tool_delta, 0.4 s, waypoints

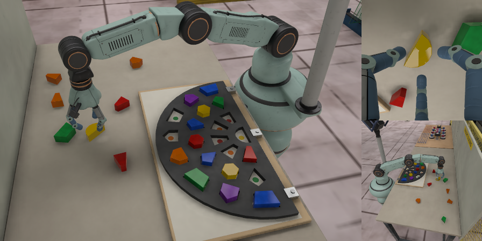R -269 695 719, 0 100 0, -82 1 58, 55, tips 0 -36 147, 31 18 147, -31 18 146. Base. Camera 742, 2 69 73, 100 -2 0

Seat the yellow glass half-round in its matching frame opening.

R502499512500500500490t500506500i495498500m504498500 B500499500
